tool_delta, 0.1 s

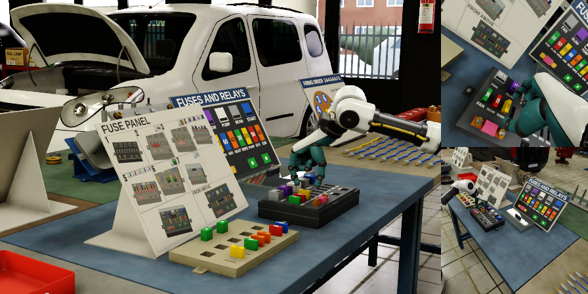R 217 366 1452, 4 100 -2, -83 4 56, 25, tips 15 19 124, 15 75 126, 6 44 72, -10 40 62, -22 39 56. Base. Camera 457, 0 19 98, 100 -1 0

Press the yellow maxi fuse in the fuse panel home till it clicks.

R499486498514500499499t500500500i500499500m500500502r500500502l500500501 B500500500
